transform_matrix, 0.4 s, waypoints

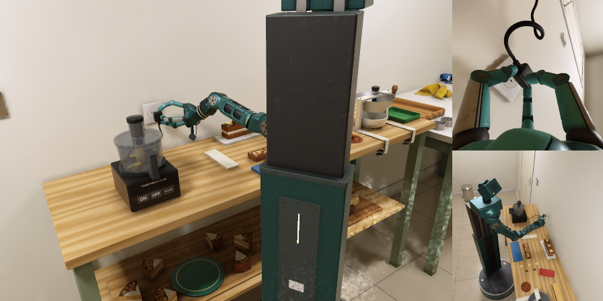R 98 661 167, -49 87 -1, -43 -24 87, 25, tips 0 -29 152, 4 2 143, -25 14 152. Base. Camera -975 -238 619, 79 45 -41, 47 -88 -5
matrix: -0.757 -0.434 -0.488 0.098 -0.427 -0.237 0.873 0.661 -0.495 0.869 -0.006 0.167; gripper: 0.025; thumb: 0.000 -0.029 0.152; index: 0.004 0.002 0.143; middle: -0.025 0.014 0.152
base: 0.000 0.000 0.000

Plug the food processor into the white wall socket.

matrix: -0.741 -0.422 -0.522 0.100 -0.454 -0.259 0.853 0.666 -0.495 0.869 0.000 0.169; gripper: 0.010; thumb: 0.000 -0.004 0.142; index: -0.001 -0.001 0.139; middle: 0.003 -0.005 0.136
